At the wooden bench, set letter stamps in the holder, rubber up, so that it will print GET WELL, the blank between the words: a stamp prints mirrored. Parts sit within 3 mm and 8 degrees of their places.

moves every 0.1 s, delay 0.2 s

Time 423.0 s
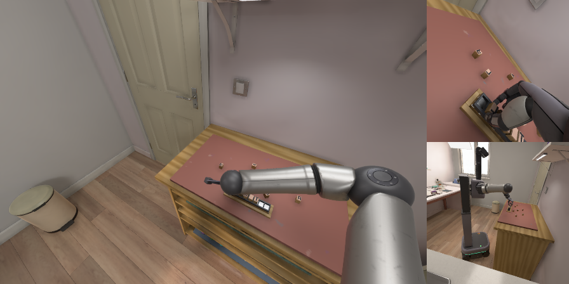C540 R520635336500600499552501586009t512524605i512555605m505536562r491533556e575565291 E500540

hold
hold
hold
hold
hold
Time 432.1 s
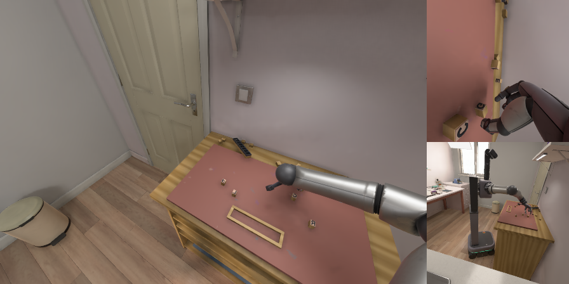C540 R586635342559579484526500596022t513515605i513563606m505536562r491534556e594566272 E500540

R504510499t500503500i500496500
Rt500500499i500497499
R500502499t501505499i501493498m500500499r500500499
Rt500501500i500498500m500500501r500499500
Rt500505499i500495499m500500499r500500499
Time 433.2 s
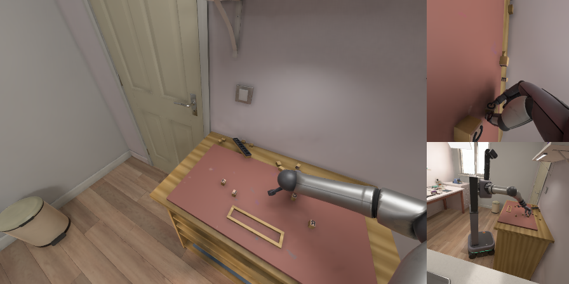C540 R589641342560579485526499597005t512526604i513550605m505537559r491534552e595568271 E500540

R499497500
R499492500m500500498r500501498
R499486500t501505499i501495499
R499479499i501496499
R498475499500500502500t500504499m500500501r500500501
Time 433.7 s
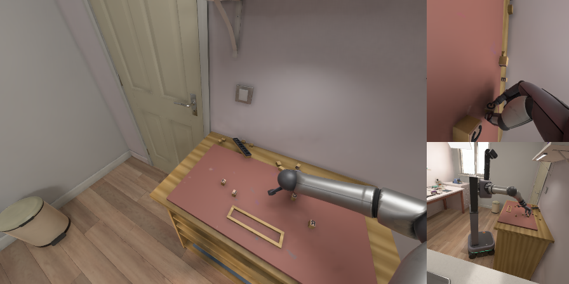C540 R589640342560579485526499597005t513526604i513550605m505537556r491534550e595568271 E500540

R495473499502500507500t500503499i500497499
R490476498503500514500t500502499i500498499m500500502r500500502
R486481497505500521500t500501500m500500503r500500502
R481486496507500527500t500502500r500500502
R478492496509500532500t501506499i501494499m500500501
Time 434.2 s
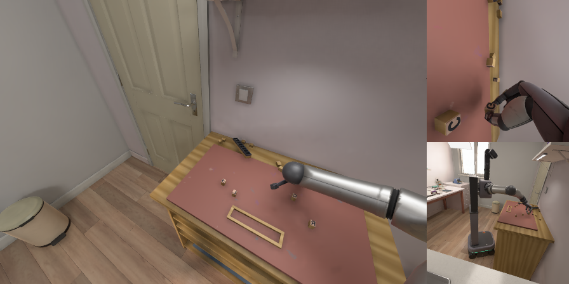C540 R587631342554583486526500597006t513525604i513551605m506537556r491535550e597566266 E500540

R476495495510500536500t501508498i501494498m500500499r500500499
R475498495510500539500m500500498r500500498
R474500495510500540500t500505499i500495499m500500498
R474504495510500539500t500504499i500496499
R476509496510501536500t500505499i500495499
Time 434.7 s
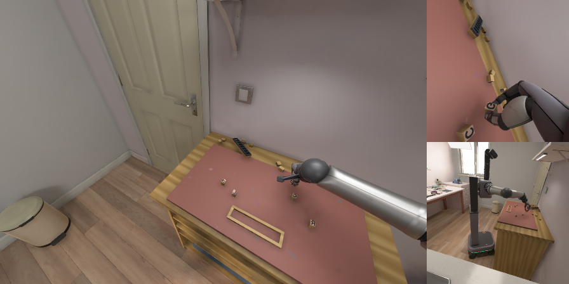C540 R577628341510599497526500597005t513526604i513550605m506537557r491535551e603571254 E500540

R478514496509501533500t501504499
R482515497508501528500t501503499i501497499m500500501r500500501
R486514498506500522500m500500502
R490509498504500514500t500502499i500498499r500500502
R494505499502500508500t500502500m500500502
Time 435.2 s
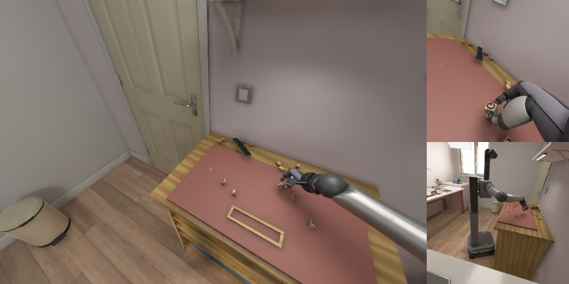C540 R566632340460591511526500596006t513525604i513550605m506537556r491535550e605579244 E500540

Rt500504499i500496499
Rt500507498i501493498m499500500
Rm500500498r500500498
hold
R499500500t501506499m500500498
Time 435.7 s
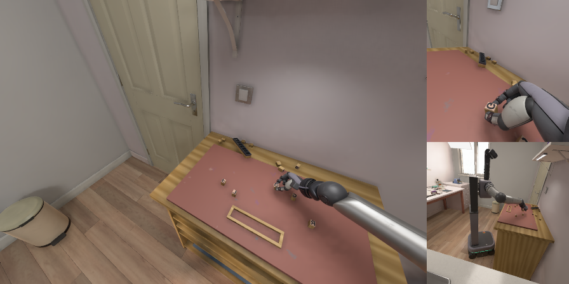C540 R563634339449585514526500596005t513526604i513550605m505537559r491535552e605580242 E500540

R499503500i501493498m500500498r500501499
R499506499t501507499r500501499
R500508499500500501500t500506498i501494498
R500509499t500505499i501495499
R500508500t500504499i500497499m500500501r500499501
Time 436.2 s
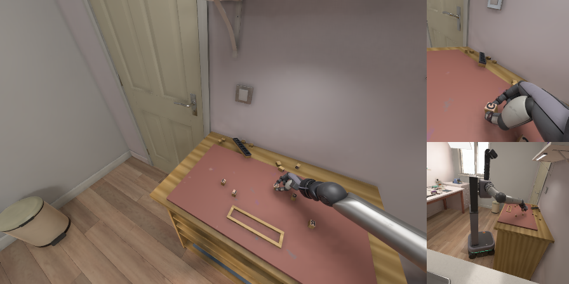C540 R563635339449585514526500596005t513526604i513550605m505537556r491535549e605580243 E500540

R499508500t500503499
R500505500i500498499m500500502r500499502
R502504499t500502500m500500502r500499502
R503502499t500503499i500497499m500500502
R503502499t501506499i501493499
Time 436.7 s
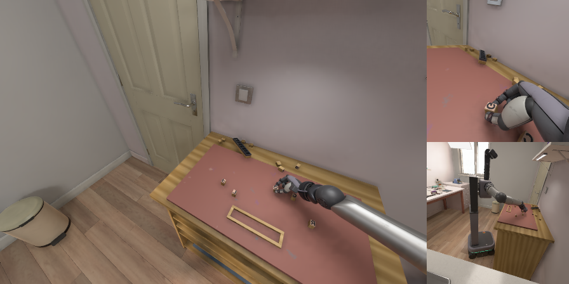C540 R563639339448584514526500596006t513525604i513551605m506537556r491535550e605580243 E500540

R502501499t501507498i501493498m500500499r500501499
Rm500500498r500501498
Rt501505499i501495499
Rt500504499i500497499
Rt500503499m500500501r500500501
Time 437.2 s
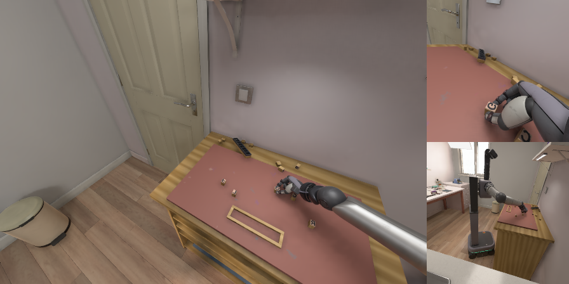C540 R565639339448584514526500596005t513526604i513550605m506537557r491535551e605580243 E500540

Ri500498499
Rt500501500i500499500
Rt500501500i500500501m500500499r500500499
Rt500499500i500501500
Rt500497500i500502500
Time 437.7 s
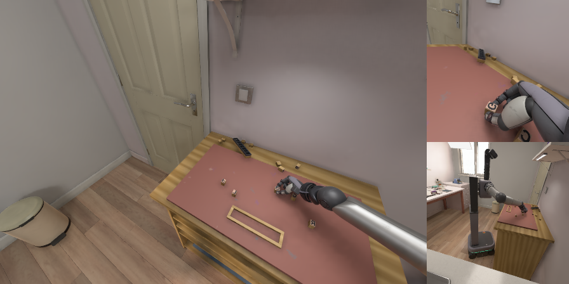C540 R565639339448584514526500596006t513525604i513551605m506537557r491535551e605580243 E500540

Rt500496500i500504499
Rt500492500i500510500m500500502r500500501
R499498500t500485500i500517500r500499503
R499494500t500489500r500499504
R499488500m500500504r500499504
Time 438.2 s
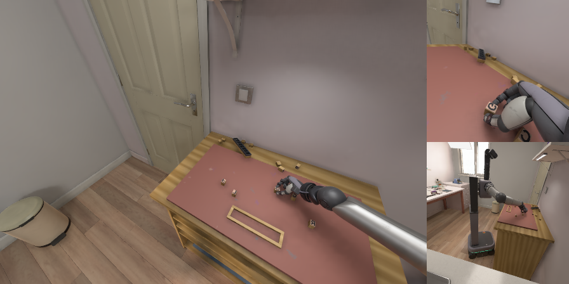C540 R565640339448584514526500596013t513521604i513555605m506537557r491535550e605580243 E500540

R499482500r500500503
R500477502501501500500t500499500
R503476505501504501500
R508478512501510502500
R514482521501516502500m499500501
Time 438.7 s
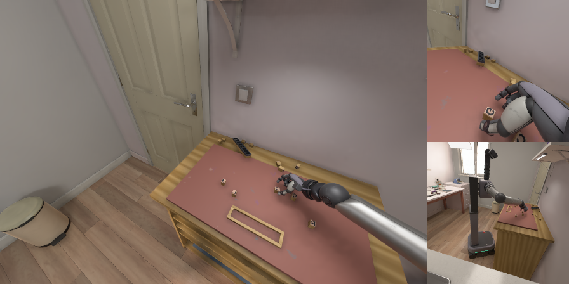C540 R565634339448584515527500596031t513510604i513570606m506537561r491534555e605580241 E500540

R520489530501522503500
R524497536501527503500
R526505538502529503500
R526510538503529503500
R522512534503526503500e492496532
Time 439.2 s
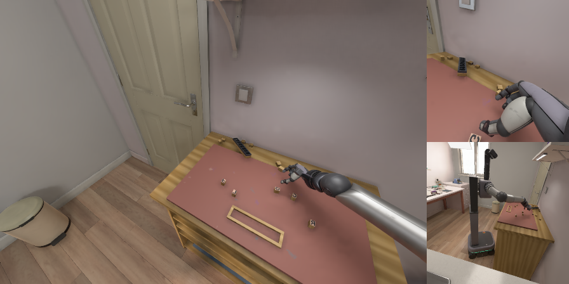C540 R572628349450582528549500587031t513509604i513570606m505537562r491534555e605577246 E500540

R517511527503521502500e492499526
R511508518502515502500
R506503510
R502500504501504500500
hold
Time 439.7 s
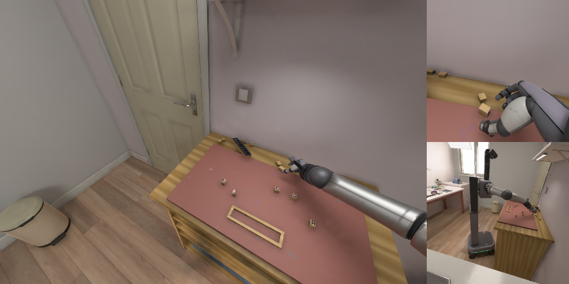C540 R581633362460579546575500566031t513509604i513570606m505537562r491534555e602574258 E500540

hold
hold
R497506501t500504500i500496500
R496512504500499500500t500512500i500489500
R495516506t500512500i500489500
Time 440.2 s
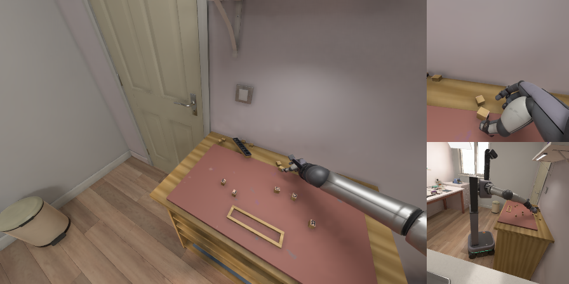C540 R582633364461579548578500563031t513509604i513570606m505537562r491534555e601574259 E500540

R495517506t500511500i500487500
R495514505500499500500t500509500i500494500
R496510503t500503500i500493500
R497505502t500503500
Rt500502499i500495499
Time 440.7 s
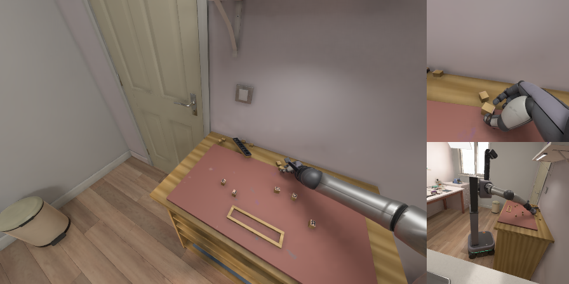C540 R580639366461579548577500564011t513523605i513556606m505537562r491534555e600575263 E500540

Rt501507498i501492497m501500498r500500498
Rt500502500i500500499m501500500r500500501
Rr500500501
Rt500502500i500498500r500500501
Rt500506498i501492498m500500498r500500498
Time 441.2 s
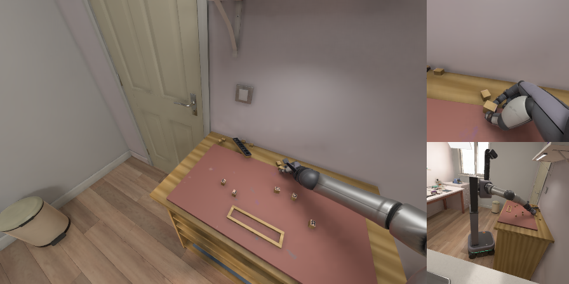C540 R580640366460579547577500564006t513526604i513551605m505537562r491534554e599576265 E500540

hold
Rm500500497r500500497
Rm500500497
R499497499t501507498r500500498
R499492499m500500497r500500498
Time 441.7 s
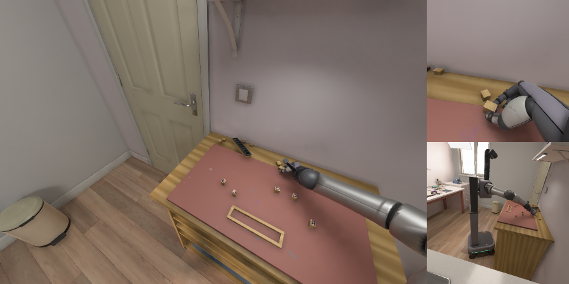C540 R580640366460579547577500564005t512526604i513550605m506537560r491534553e599576265 E500540

R499486499r500500498
R499479499m500500497r500500498
R498475497499500499500
R495473494496500497500
R491476489493500494500i501493498m500501499r500501499
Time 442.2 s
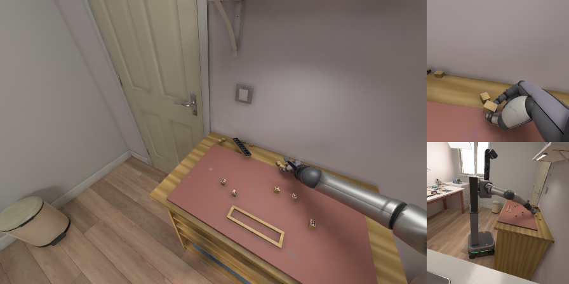C540 R580637366461579547577500564005t513526604i513551605m506537556r491534550e600575263 E500540

R486481483489500491500
R482488476485500488500
R479493471482500485500
R476496468479500483500
R473497466477501481500
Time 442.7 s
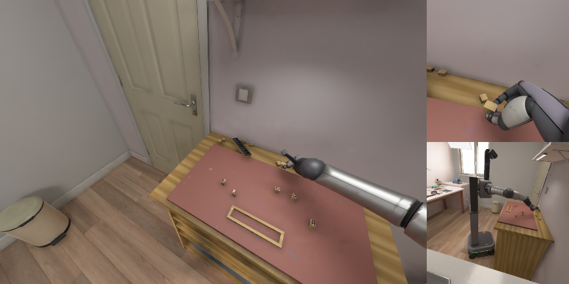C540 R576628361468587538577500564005t513526604i513551605m506538554r491535549e600570261 E500540

R472498464476501480500
R471499462475500479500
R472499461475500479500
R472499462475500479500
R473501463476501480500e469484533
